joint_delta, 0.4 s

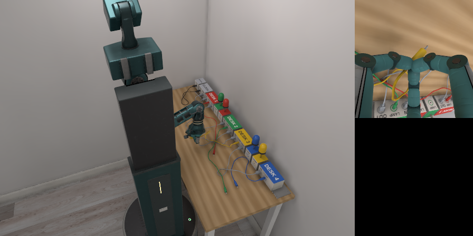R joints 86 4 102 -22 -112 -88, 110 -306 94, 33 3 -94, 94 -13 32, 0, tips 0 -10 138, 4 2 135, -9 5 137. Torso joints 759. Base. Camera -948 147 1287, 71 -24 -67, -35 -94 -4

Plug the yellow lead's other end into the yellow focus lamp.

R493500499498498506508t500518485i483490483m522488479 B465500500
